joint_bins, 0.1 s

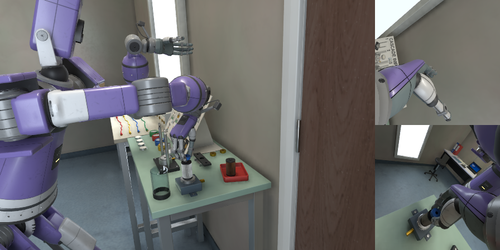R joints 118 -11 -102 57 112 -115 -156, 442 59 124, 0 0 -100, -70 -71 0, 20, tips 15 30 124, 24 65 125, 6 64 125, -10 42 56. L joints 67 48 23 132 35 -98 123, 483 400 498, 94 -33 3, -32 -90 28, 96, tips 15 12 123, 21 -106 124, 4 -106 125, -13 -107 122. Torso joints 421. Base. Camera 442 -757 473, 1 96 -28, 100 -4 -8

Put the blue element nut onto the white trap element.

127 128 128 127 128 128 129 13 128 128 128 128 128 128 128 128 128 128 128 128 128 128 128 128 128 128 128 255 128 128 128 128 128 128 128 128 128 128 128 128 128 128 128 128
